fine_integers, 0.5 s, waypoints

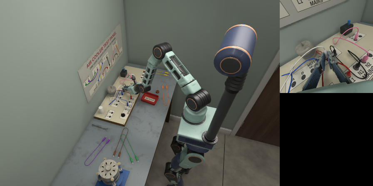R 617 -258 78, 76 -34 -56, -41 -91 0, 11. Base. Camera 89 813 1245, 24 -65 -72, -95 -32 -2
61663,-25775,7828,25529,-5468,13661,1080,0,0,0

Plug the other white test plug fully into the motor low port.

61506,-25731,6771,25608,-5730,13932,8,-4,4,0
